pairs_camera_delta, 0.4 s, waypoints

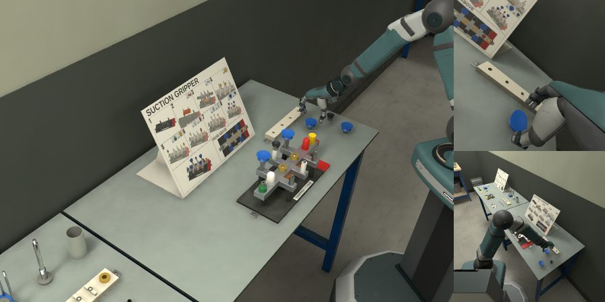R 311 -131 1845, -5 78 62, -73 -45 52, 60, tips 16 10 124, 24 85 126, 7 84 125. Base. Camera 1906, 5 -78 -62

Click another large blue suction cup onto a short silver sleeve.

position x=-1 y=+19 z=+15 rotation rx=+0.1 ry=-0.3 rz=-0.3 grip=-13 thumb thumb_x=+0 thumb_y=+6 thumb_z=+0 index index_x=+0 index_y=-8 index_z=+0 middle middle_x=+0 middle_y=-8 middle_z=+0 | base forward=+0 left=+0 turn_left=+0.0
